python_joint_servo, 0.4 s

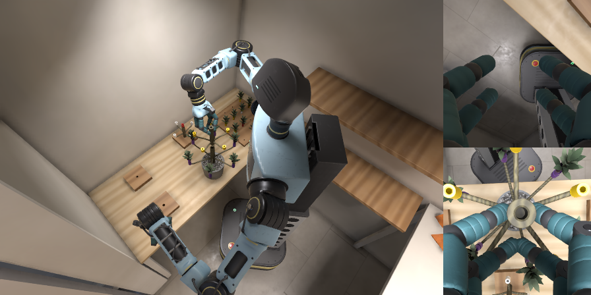R joints 83 71 -78 131 116 -90 11, 299 -176 362, -31 29 -91, 65 76 2, 13, tips 19 -12 130, 19 16 131, -19 5 127, -19 -5 127. L joints 31 49 -41 110 56 -99 132, 431 244 194, 0 0 -100, 0 -100 0, 39, tips 19 27 131, 19 -28 131, -19 -28 131, -19 28 131. Torso joints 771. Base. Camera 180 474 1201, 5 -55 -83, -99 -11 1
right.servo_j([1.450, 1.235, -1.360, 2.280, 2.024, -1.567, 0.194])
right.gripper.move(0.013)
right.move_thumb(0.019, -0.012, 0.130)
right.move_index(0.019, 0.016, 0.131)
right.move_middle(-0.019, 0.005, 0.127)
right.move_ring(-0.019, -0.005, 0.127)
left.servo_j([0.537, 0.851, -0.716, 1.917, 0.986, -1.727, 2.306])
left.gripper.move(0.039)
left.move_thumb(0.019, 0.027, 0.131)
left.move_index(0.019, -0.028, 0.131)
left.move_middle(-0.019, -0.028, 0.131)
left.move_ring(-0.019, 0.028, 0.131)
torso.move(0.771)
base.move(0.000, 0.000, 0.000)

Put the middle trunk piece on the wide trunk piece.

right.servo_j([1.433, 1.256, -1.365, 2.295, 2.003, -1.542, 0.175])
right.gripper.move(0.000)
right.move_thumb(0.019, 0.016, 0.114)
right.move_index(0.019, -0.030, 0.094)
right.move_middle(-0.019, -0.029, 0.100)
right.move_ring(-0.019, 0.029, 0.099)
left.move_thumb(0.019, 0.028, 0.131)
left.move_index(0.019, -0.028, 0.132)
left.move_middle(-0.019, -0.028, 0.132)
